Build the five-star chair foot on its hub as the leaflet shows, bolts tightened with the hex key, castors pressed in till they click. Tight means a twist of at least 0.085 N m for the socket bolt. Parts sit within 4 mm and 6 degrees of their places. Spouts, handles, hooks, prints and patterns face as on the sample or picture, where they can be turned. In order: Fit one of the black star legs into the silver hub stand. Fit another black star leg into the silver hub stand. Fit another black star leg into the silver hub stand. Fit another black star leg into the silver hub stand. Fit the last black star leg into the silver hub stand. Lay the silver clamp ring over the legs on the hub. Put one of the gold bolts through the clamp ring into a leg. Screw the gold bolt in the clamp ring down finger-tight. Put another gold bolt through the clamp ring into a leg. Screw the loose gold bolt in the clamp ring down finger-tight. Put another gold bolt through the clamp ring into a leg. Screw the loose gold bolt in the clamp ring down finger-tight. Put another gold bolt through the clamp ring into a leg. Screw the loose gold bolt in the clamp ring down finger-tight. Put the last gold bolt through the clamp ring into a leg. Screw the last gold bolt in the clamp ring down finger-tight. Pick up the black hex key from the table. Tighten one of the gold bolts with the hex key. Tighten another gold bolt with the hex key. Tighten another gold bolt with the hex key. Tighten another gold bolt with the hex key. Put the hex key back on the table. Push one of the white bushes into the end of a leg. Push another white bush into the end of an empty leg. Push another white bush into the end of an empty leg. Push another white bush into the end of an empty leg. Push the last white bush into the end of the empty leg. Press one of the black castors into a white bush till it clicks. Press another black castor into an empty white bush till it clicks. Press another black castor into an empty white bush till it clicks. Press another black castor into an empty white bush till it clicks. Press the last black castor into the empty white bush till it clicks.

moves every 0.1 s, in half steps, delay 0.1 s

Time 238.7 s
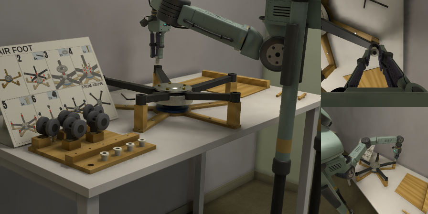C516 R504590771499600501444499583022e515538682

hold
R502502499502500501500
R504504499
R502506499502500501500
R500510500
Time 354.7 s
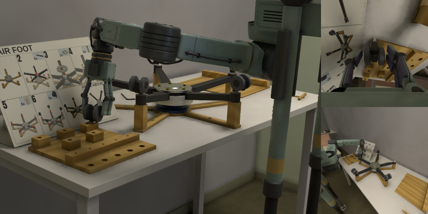C516 R456613641490597477591500460064e504550575

R500500500500500500460
R500500500500500500460
R500500500500500500460
R500500500500500500490
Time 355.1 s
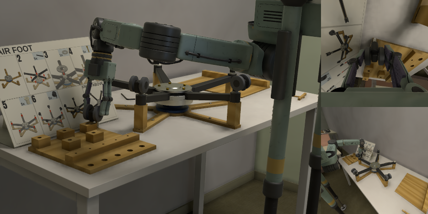C516 R456613641490597477591500460049e504550575

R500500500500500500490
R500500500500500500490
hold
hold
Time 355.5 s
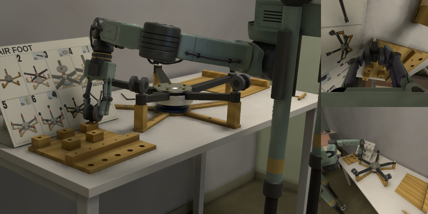C516 R456613641490597477591500460048e504550575

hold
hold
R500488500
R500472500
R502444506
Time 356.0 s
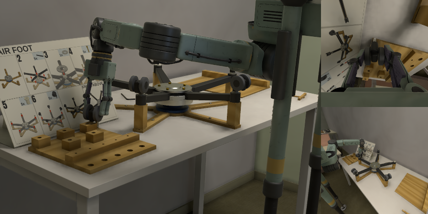C516 R456612641490597477591500460048e504550575

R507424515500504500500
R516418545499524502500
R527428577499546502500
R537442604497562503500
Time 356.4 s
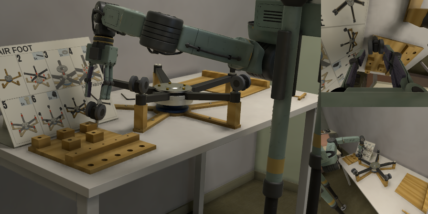C516 R458597647487597479587501450049e504541580

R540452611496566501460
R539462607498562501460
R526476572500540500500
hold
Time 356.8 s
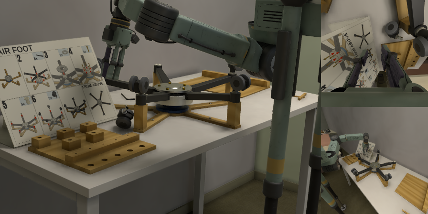C516 R465588666478596484560500420033e501538590

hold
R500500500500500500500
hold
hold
